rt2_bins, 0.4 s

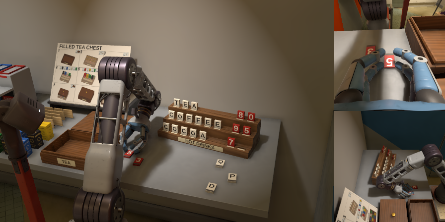R 653 67 808, -87 2 -49, 3 100 0, 16, tips 18 -16 147, 18 17 147, -18 21 147, -18 -21 147. Base. Camera -333 -499 1510, 83 34 -44, 35 -94 -6

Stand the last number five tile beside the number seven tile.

0 128 126 139 130 117 126 225 128 128 128 128 128 127 128 126 127 128 130 128 128 128 128
